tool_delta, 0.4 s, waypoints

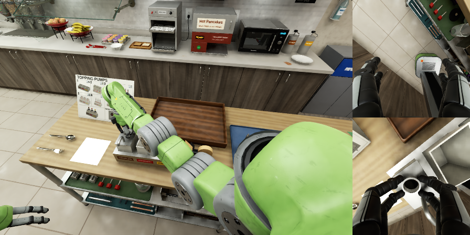R -259 634 525, -1 100 0, 73 0 -68, 30, tips 19 -23 146, 18 23 146, -18 23 146, -18 -23 146. L -510 611 93, 0 100 0, 82 0 57, 126, tips 18 74 147, 18 -74 147, -18 -74 147, -18 74 147. Base. Head -35 45. Camera 800, 0 71 71, 100 0 0

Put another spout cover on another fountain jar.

R500501495500500500508t500497500i500504501m500504500r500495501 L500500500500500500500 B500500500 E501500
